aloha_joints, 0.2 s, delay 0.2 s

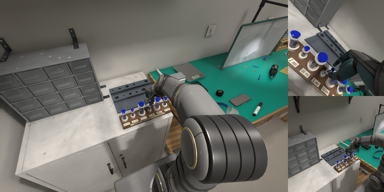R joints 9 -10 -12 131 22 28 -37, 414 -86 95, -3 1 -100, 100 -1 -3, 12, tips 13 21 105, 13 56 106, 5 36 62. Torso joints 537. Base. Head -24 46. Camera 13 126 603, 63 -28 -72, -41 -91 0
[0.160, -0.178, -0.202, 2.278, 0.385, 0.491, -0.642, 0.15, 0.013, 0.021, 0.105, 0.013, 0.056, 0.106, 0.005, 0.036, 0.062, 0.537, 0.000, 0.000, 0.000, -0.420, 0.803]

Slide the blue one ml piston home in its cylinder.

[0.157, -0.172, -0.186, 2.233, 0.368, 0.488, -0.612, 0.15, 0.013, 0.021, 0.105, 0.013, 0.057, 0.106, 0.005, 0.036, 0.062, 0.537, 0.000, 0.000, 0.000, -0.420, 0.802]
